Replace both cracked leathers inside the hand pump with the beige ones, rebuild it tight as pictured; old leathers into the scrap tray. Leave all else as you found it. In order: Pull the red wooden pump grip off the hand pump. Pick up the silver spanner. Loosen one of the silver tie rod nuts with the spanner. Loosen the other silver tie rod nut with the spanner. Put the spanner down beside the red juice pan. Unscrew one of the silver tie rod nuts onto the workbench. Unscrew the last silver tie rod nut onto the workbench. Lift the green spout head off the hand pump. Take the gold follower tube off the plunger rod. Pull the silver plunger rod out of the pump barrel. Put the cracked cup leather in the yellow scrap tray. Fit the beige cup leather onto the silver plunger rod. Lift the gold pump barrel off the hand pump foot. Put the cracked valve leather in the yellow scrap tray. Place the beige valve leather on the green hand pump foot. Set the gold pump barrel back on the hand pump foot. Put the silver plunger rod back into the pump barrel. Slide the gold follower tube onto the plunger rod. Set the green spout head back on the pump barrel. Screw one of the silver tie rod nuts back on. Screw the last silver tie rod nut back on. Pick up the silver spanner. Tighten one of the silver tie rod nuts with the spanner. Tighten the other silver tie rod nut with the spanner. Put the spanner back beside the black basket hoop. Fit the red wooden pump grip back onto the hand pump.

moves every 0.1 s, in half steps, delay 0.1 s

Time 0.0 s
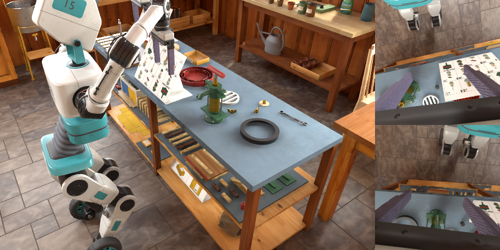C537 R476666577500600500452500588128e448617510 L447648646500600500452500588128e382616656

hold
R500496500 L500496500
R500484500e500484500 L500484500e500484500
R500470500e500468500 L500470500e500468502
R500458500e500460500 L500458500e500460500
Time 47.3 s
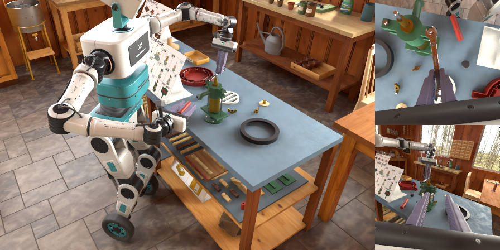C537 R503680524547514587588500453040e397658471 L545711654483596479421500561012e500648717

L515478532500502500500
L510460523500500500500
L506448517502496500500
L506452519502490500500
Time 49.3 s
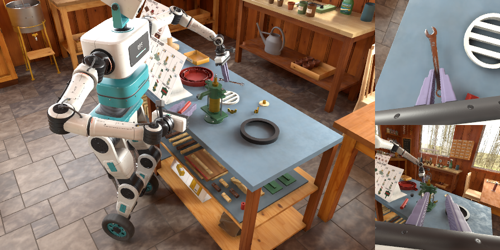C537 R503680524547514587588500453040e397658471 L566756713523596488454500411012e484656729

L500504498
L500518496500502500500
L499532494
L498530496500502498500
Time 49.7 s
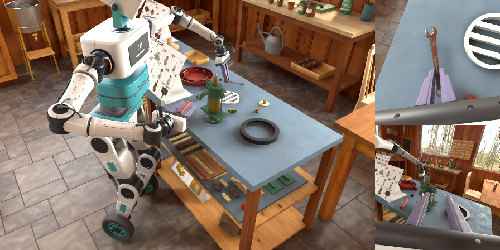C537 R503680524547514587588500453040e397658471 L566759713523597488453500412012e486657728

L500520500500502498511
hold
hold
hold
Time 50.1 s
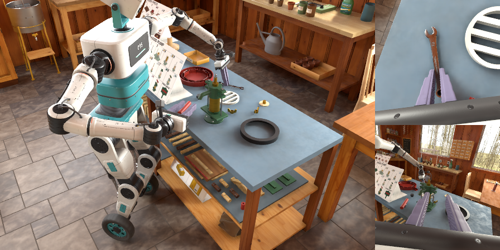C537 R503680524547514587588500453040e397658471 L566763712523596488452500412012e487658728

hold
hold
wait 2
L498454496
L497410488500504500507
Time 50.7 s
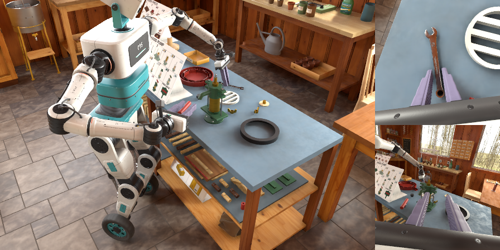C537 R503680525547514587588500453040e397658471 L565762712523596487452500412023e485657729

L493404471506524499500
L489418449514550497500
L485432426520574498500
L483442410522590496500
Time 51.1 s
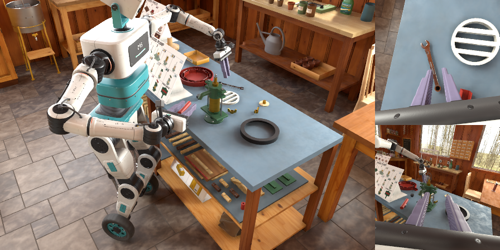C537 R503680525547514587588500453040e397658471 L564742704522597488431507428030e481654731

L482448400522598496500
L480450398522600498500
Re498500500 L478450397520598498500e543486474
L478450397520598498500
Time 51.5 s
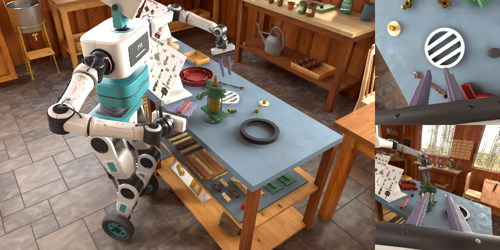C537 R503680524547514587588500453040e397658471 L560730682517598491401517497030e487652728

L480450398518598500500
L478452397516598502500
L480448398514600501500
L480448398514600501500e556472441
